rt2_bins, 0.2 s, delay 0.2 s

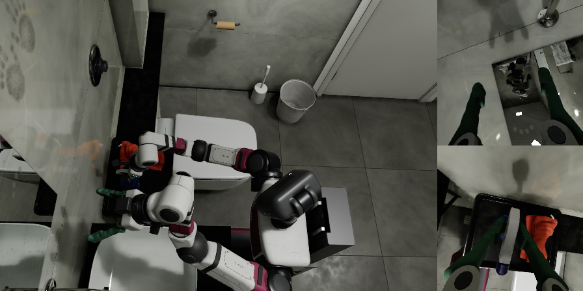R 587 -240 452, 48 -3 -88, -6 -100 0, 19. L 559 55 925, 87 -1 -50, 4 100 4, 100. Camera 354 290 1811, -9 -44 -89, -100 0 10

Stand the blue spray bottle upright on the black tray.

0 125 128 135 128 127 128 104 128 128 128 128 128 128 0
